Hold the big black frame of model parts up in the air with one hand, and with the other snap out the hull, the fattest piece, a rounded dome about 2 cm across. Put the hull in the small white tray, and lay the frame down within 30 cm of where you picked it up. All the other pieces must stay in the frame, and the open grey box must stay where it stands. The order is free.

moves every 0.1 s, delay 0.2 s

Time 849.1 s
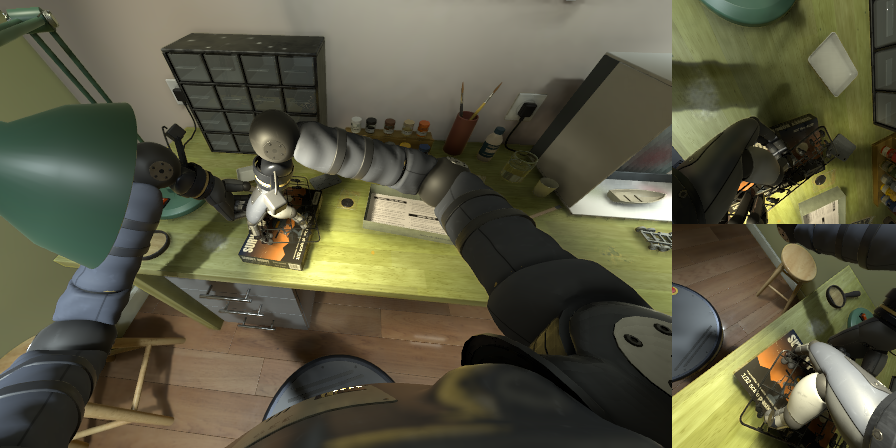C552 R473600325534594509408535485073t515503624i523591625m506591625r490540568l479539560e553572332 L458596349587534535540409488000t522455622i521448623m506449623r490457556l478458551e398600268

R501498499496495511500r499500499
R501498500496496511500
R501498500497496511500i500501500
R501498500497496511500
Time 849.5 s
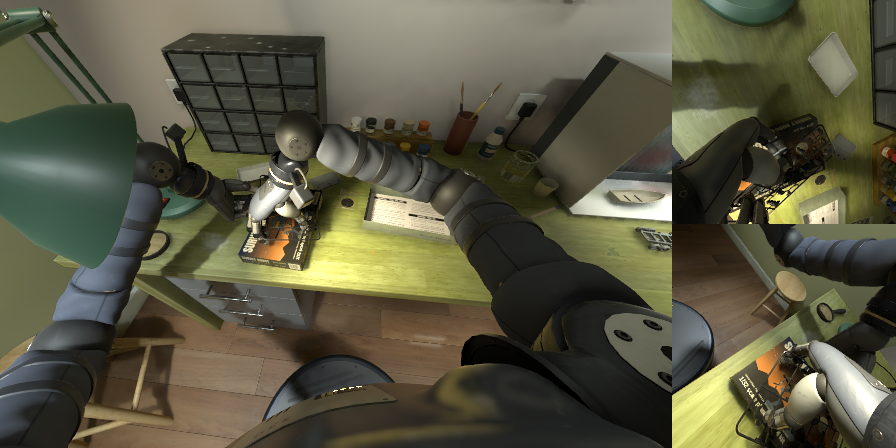C552 R472599325517598505404518477073t515503624i524590625m506591625r490541566l479539560e560577331 L458596349587534535540409489000t523455621i521448623m506450623r490457556l478458551e398600268

R501498500496496511500
R502498501497496510500r501500500
R502498501497497508500
R501498500498498506500 Lt499461471i497523487m498521486
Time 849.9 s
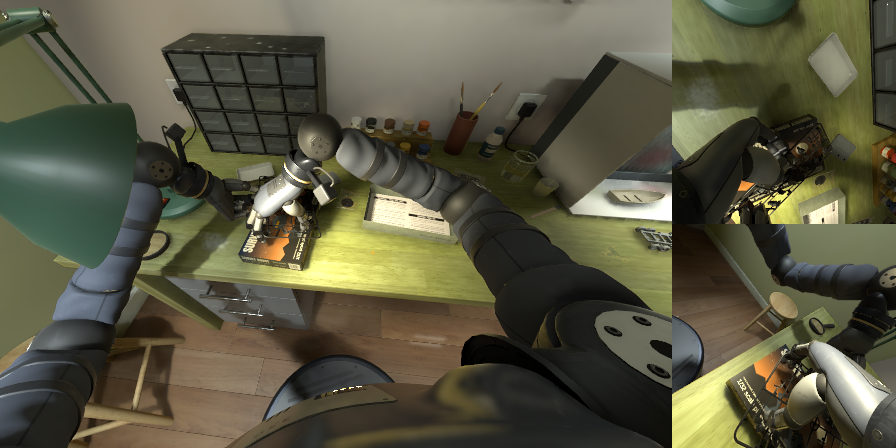C552 R472599325500600501404500471075t515502624i524591625m506591625r489541566l479539560e566582328 L458596349587534535540409489000t523455621i521448623m506450623r490457556l478458551e398600269

R501499500498498505500r500499500
hold
R501501500499499502500
R500500500500500501500 Lt497461472
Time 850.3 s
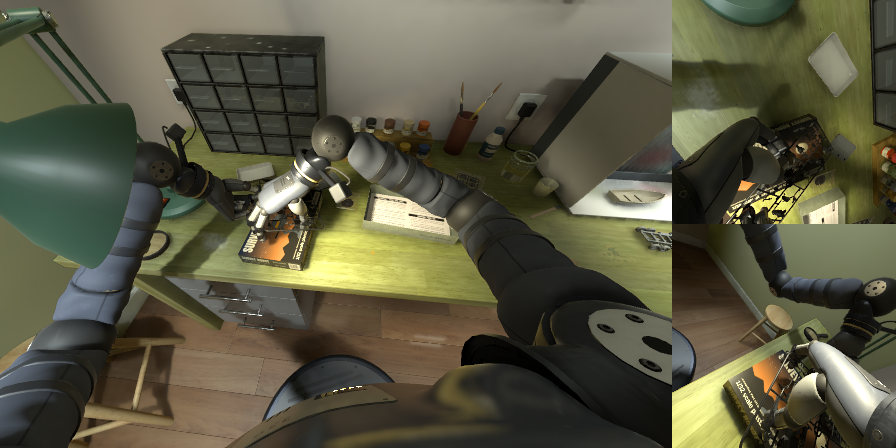C552 R472598325491600498406491468074t515502624i524591625m506591625r490541566l479539560e570585326 L458596349587534535540409489000t525453621i521447624m506451623r490457556l478458551e398600269

hold
hold
R500499500498500500500t500500501
R500498501497500500500
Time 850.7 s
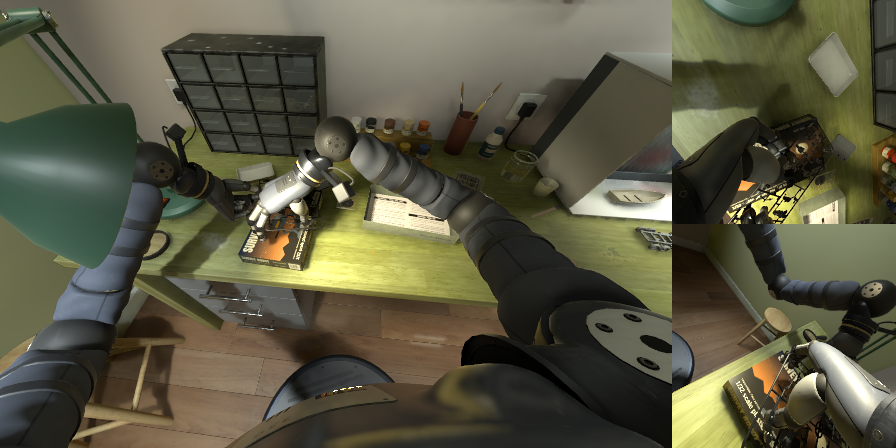C552 R472598325488599497406488467074t515502624i524591625m506591625r490540566l479539560e570586326 L458596349587534535540409489000t525452621i522447624m506451623r490457556l478458551e398600269

R500496501495501500500
R500494502493501500500i500499500m500499500 Lt495462472i496524486
R500494502492501501500t500509500i499495500m500495500r500501498l500500499
R499495501493501501500t501519499i499490500m500490499r500500497l501500497
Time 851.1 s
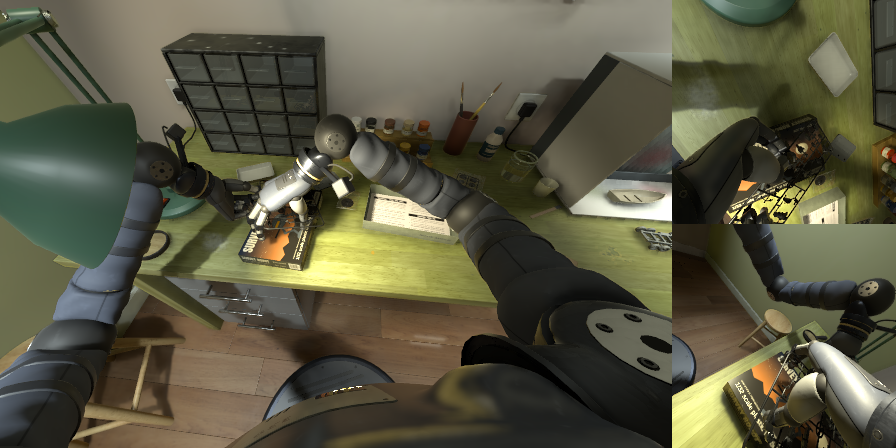C552 R472597325489599492406487469075t515502625i524591625m506591625r490540566l479539560e570586326 L458596349587534535540409489000t525452621i522447624m506452623r490457556l478458551e398600269

R499495501493501500500t501527497i499486500m500487498r500500497
R500494501492501500500t501514499i500492500m500494499r500500497l501501497
R500495501494501500500t501510498i500488499m500491499r500500497l501500497 Lm498517487
R500497501496501500500t501502499m500494500r500500497
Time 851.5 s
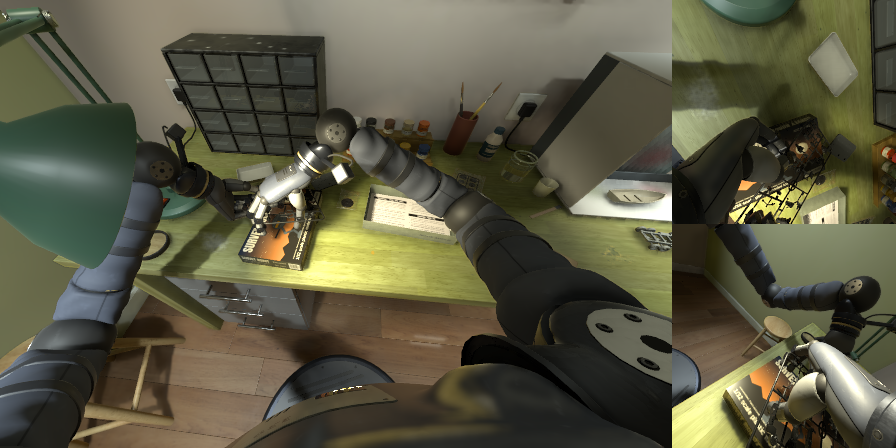C552 R472594325488598481406483471050t515518624i523584625m506582624r490540564l479539557e568586326 L458596349587534535540409489000t526452621i522446624m506453623r490457556l478458551e398600269

Rt501500500i500492500m500496501r500500497l500500498 Lt493463473i496525485m498515488
Rt501498501i499496501m500500501r500500497l500500498
Rt501498501i499499501m500502501r500501498l500501499
Rt502498500r499502499
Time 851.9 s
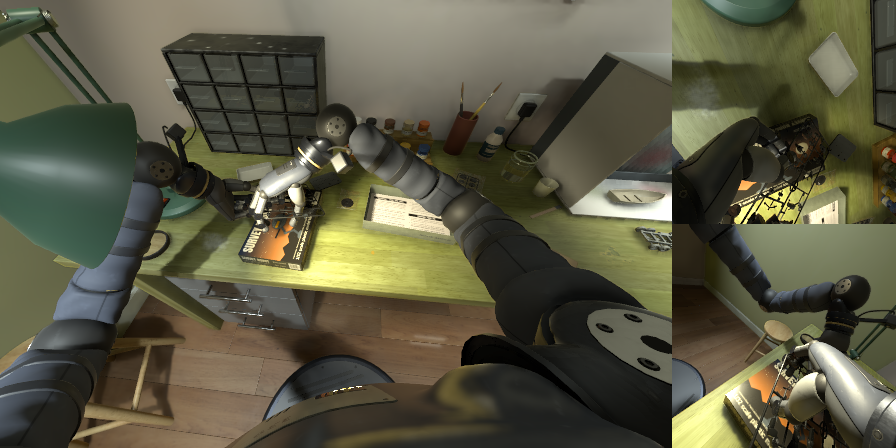C552 R472593325488596475405481474041t514521623i524578625m506574624r490540560l479539555e567586326 L458596349587534535540409489000t527452621i522446624m506455622r490457556l478458551e398600269

Rt502502500r499501501l500501501 Lt491463473m498514490
Rt503509499i500495499m500498499
Rt503515498i499492499m500495499r500501500l500501500
Rt503515498i499491499m500494499r500501498l500501498
Rt502514498i499488499m500493499
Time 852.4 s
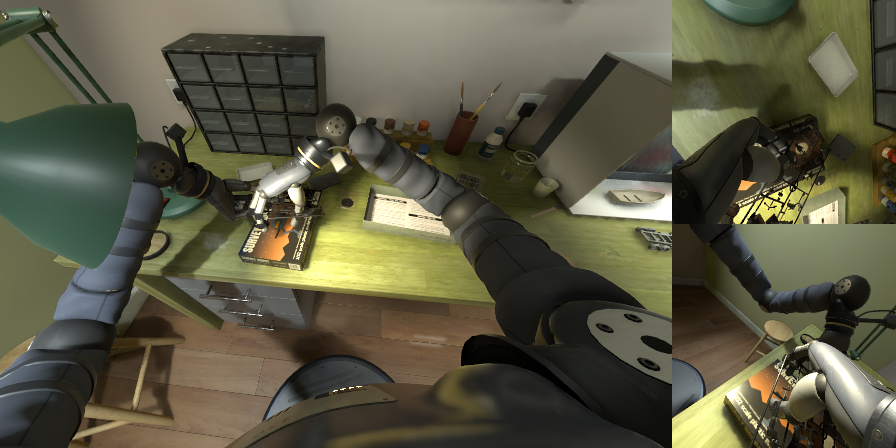C552 R472592325488596475405481474042t514520624i524579625m506575624r490541560l479541554e567586326 L458596349587534535540409489000t527452621i522446624m506455622r490457556l478458551e398600269

Rr500501498l500500498
Rr500501498 Lt490463473
Rl500500499
hold
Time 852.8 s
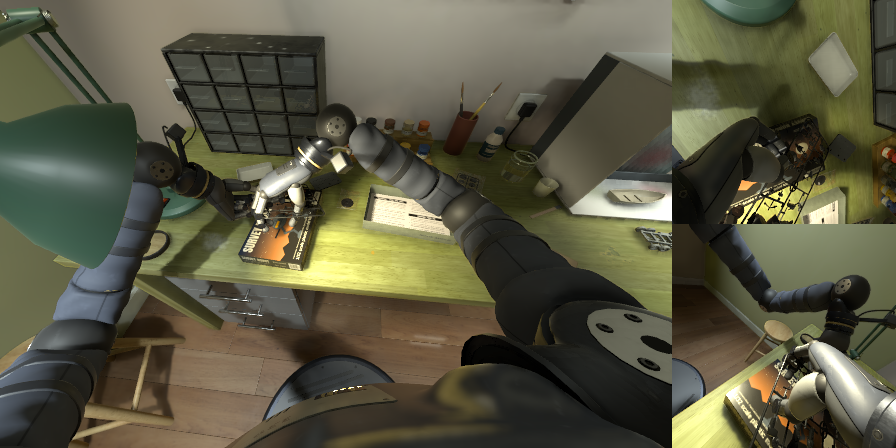C552 R472593325488596475405481474035t515522623i524578625m506567623r490543557l478541552e568586326 L458596349587534535540409489000t527452621i522446624m506455622r490457556l478458551e398600269

hold
Lt493479489i498514494m499507496
Lt500500499i500501500m500501500
Lt500501500i500498500m500499500
Lt500503500i501497500m500498499
Lt499503500i500496500m500496499
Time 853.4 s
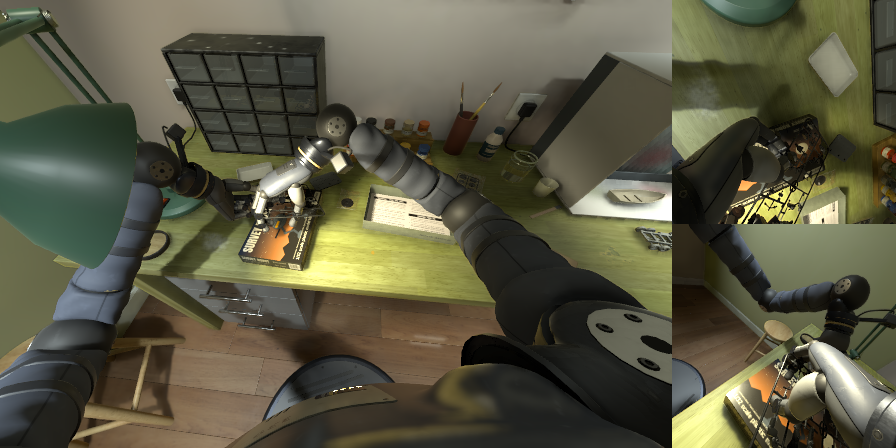C552 R472593325488596475405481474035t515522623i524578625m506567623r490543556l478542551e568586326 L458596349587534535540409489000t527453621i521446625m506454623r490457556l478458551e398600269

Lt496510502i500491501m501487501r500501502l500501501
Lt491519503i501484501m501482503r500503503l501503503
Lt487522503i502486500r500501505l500501504
Li502494500m499491502r500501503l501501503
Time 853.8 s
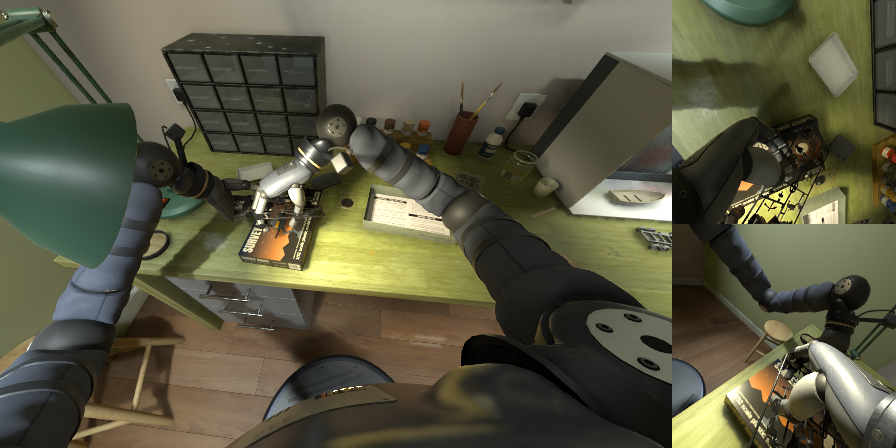C552 R472593325488596475405481474035t515522624i524578625m506567623r490543556l478542551e568586326 L458596349587534535540409489002t526459622i522439625m507445623r490458557l478459551e398600269

Lt495505501i501502500r500499505l500499504
Lt499499500r500501505l501501504
Lm500499500r500501505l501501504
hold
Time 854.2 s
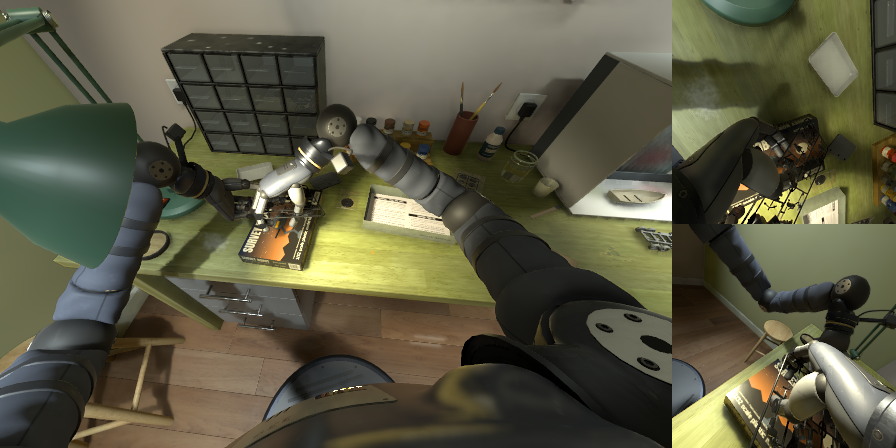C552 R472593325488596475405481474035t515522624i524577625m506567623r490543556l478542551e568586326 L458596349587534535540409489030t515477624i524430625m506433625r490459562l478460556e398600269

Lt500499500
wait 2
Rt502519496i499486499m500497499 L496499499
Rt503521495i498485498 L491498498
Rt503520495 L484497496
L480495495500501499500
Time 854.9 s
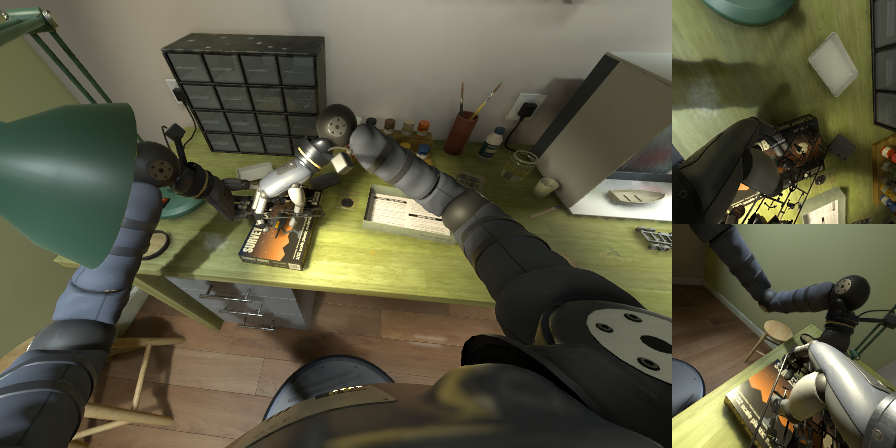C552 R472593325488596475405481474034t515523623i524577625m506567623r490543556l478542551e568586326 L458596349587534535540409489027t515474624i524432625m506432625r490460566l479461559e398600268

R500500499501500501500 L483491497501504497500
R500501499503501501500 L489488499502508496500
R500503499505501501500 L494489500503508496500
R500504499507501501500 L498493500502506497500
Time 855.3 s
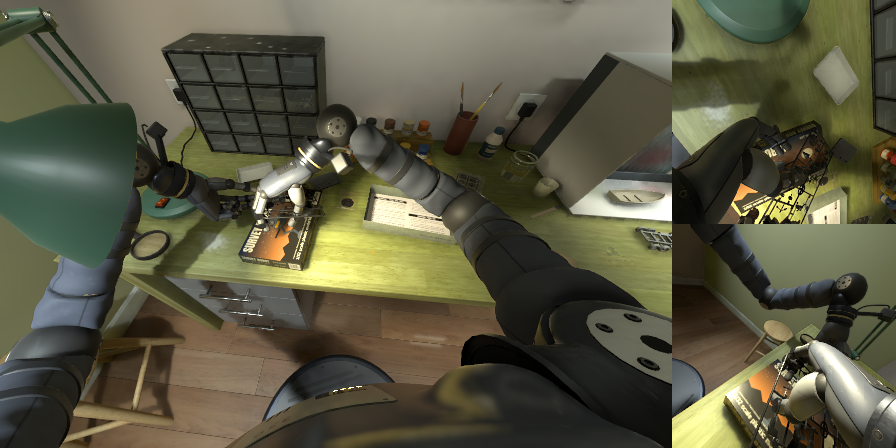C552 R472593325487596476405481474031t516525623i523576624m506565623r490543556l478542551e568586326 L450593348589532533538408488027t515474624i524432625m506432625r490460566l479461559e394598266

R499505498509502502500 L500496500501503498500
R499505497510502503500
R499505497511502503500
R499505498511502502500
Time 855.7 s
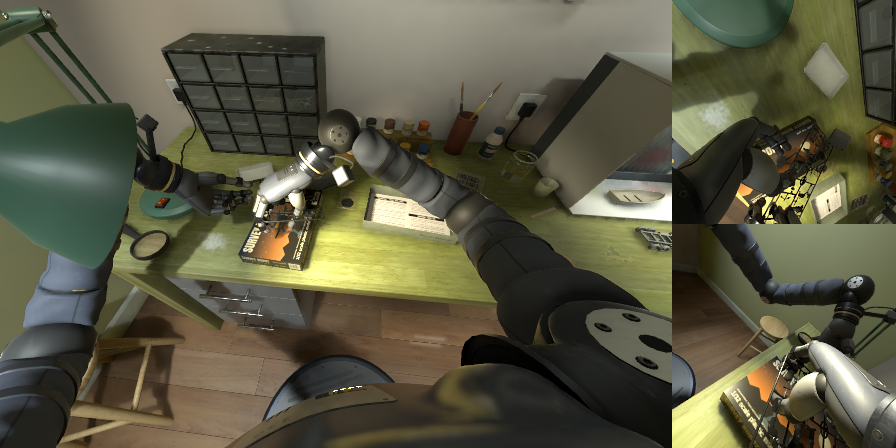C552 R471594325485598486405481474031t516525623i523576624m506565623r490543556l478542551e570587325 L449590347593527526532407482027t515474624i524432625m506432625r490460566l479461559e393597266

R499505498509502502500t501518496m500498499
R499505498508501502500
R499503499506501501500
R500502499503501501500 L500500500
